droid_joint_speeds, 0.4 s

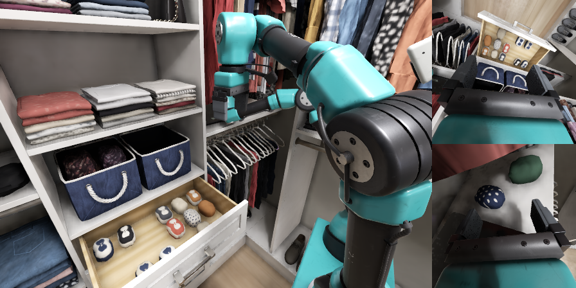R joints -9 34 85 -92 89 -52, 721 -385 1253, 18 -93 -31, -97 -12 -21, 94. L joints -40 7 81 -16 105 37, 417 165 1410, 0 0 -100, 0 100 0, 94. Camera 132 618 1572, 53 -72 -45, -80 -60 0

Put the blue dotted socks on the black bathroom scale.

[0.01, 0.00, 0.00, -0.05, -0.12, -0.16, 0.00, 0.00, 0.00, 0.00, 0.00, 0.00, 0.00, 0.00]
